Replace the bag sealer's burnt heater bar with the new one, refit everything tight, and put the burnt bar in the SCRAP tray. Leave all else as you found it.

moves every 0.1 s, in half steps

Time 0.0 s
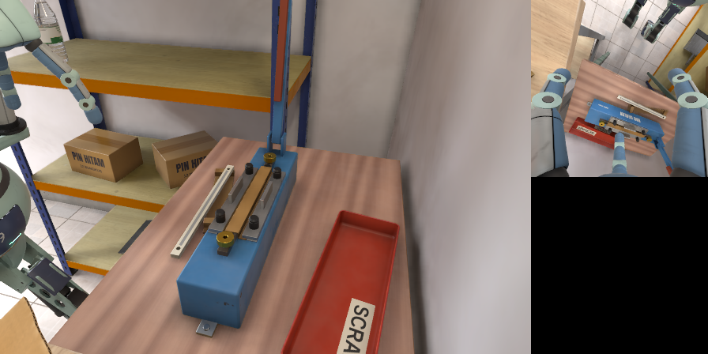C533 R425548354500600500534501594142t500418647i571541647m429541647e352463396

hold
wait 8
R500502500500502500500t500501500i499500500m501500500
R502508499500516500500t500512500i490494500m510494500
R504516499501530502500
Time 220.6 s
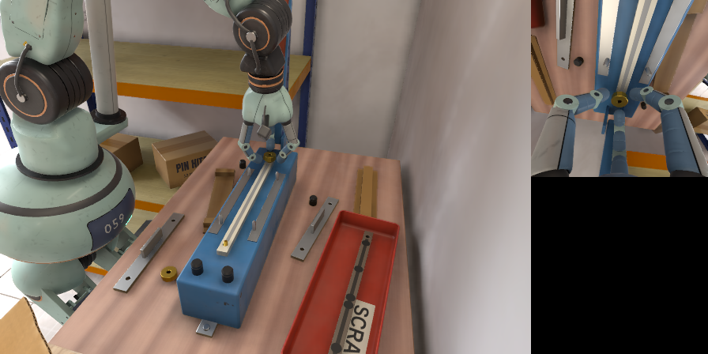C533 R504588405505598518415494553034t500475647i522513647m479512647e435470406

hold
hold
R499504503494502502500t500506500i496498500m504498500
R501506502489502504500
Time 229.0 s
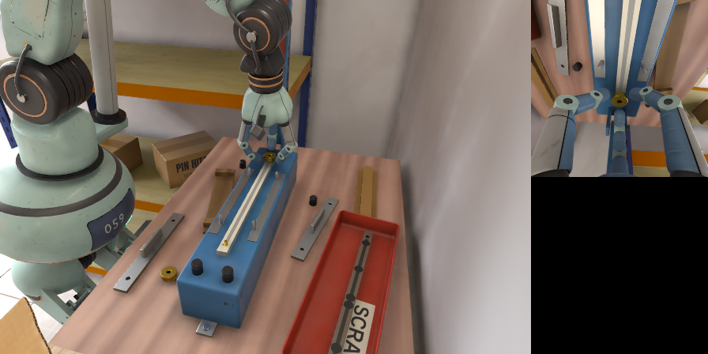C533 R504589405505598518424492564034t500475647i522512647m479512647e435470406

R500500500499478496500
hold
hold
R501504502494502502500t500505500i495497500m504498500
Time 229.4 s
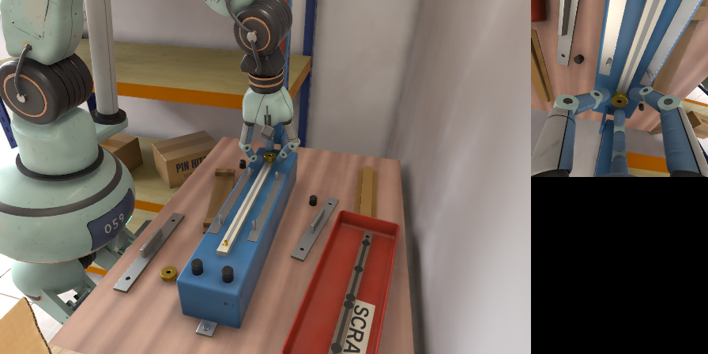C533 R504588405505598518413495550034t500475647i522512647m479512647e435470406

R501506502490502501500
R501504502492500501500t500505500i495497500m504498500
R500502500497506503500t500505500i495497500m504498500
R500500500500544506500t500505500i495497500m501500500
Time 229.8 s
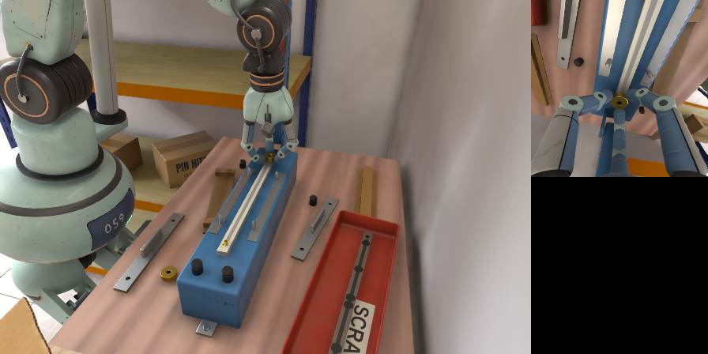C533 R504589405504599513415496552023t500481647i517509647m483510647e436471406

R500500500504582511500t500503499i495498498m504497498
R500500500504598513500t500508496i488494493m511492494
R500502500504602513500t500513493i482491489m517489490
R500500500504604513500t500514492i480490487m519488488
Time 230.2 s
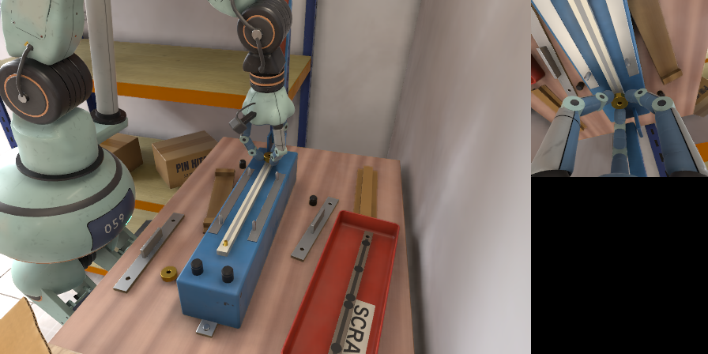C533 R504589405504599513466489594020t500483646i516508647m484510646e436471406

R500500500505604515500i480490488
R500500500505602515500
R500498500504602513500t500513494
R500498500504602513500m517488490
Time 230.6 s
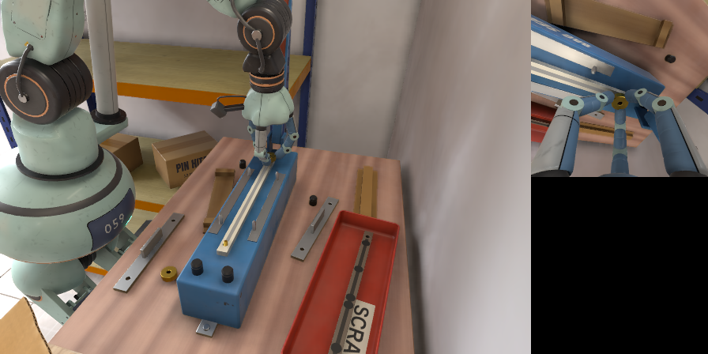C533 R504590405504599513543487590020t500483645i516508647m485510646e436471406

R500498500504602513500
R500498500505602515500
R500498500505604515500
R499500498504602513500
